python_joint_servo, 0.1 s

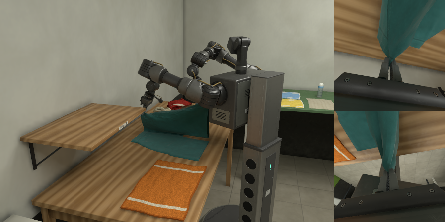R joints 118 -8 -89 109 -63 46 11, 259 71 264, -41 -3 -91, 43 -89 -16, 4. L joints 111 21 -120 90 -73 -2 6, 637 257 154, 31 22 -93, -50 86 4, 7. Torso joints 693. Base. Camera -848 1387 765, 70 -64 -31, -68 -74 -2
right.servo_j([2.065, -0.142, -1.548, 1.899, -1.098, 0.810, 0.198])
right.gripper.move(0.004)
left.servo_j([1.932, 0.369, -2.092, 1.563, -1.270, -0.038, 0.105])
left.gripper.move(0.007)
torso.move(0.693)
base.move(0.000, 0.000, 0.000)

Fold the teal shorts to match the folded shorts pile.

right.servo_j([2.054, -0.106, -1.541, 1.931, -1.100, 0.799, 0.232])
right.gripper.move(0.000)
left.servo_j([1.921, 0.317, -2.082, 1.512, -1.265, -0.024, 0.075])
left.gripper.move(0.008)
base.move(0.000, 0.000, 0.032)
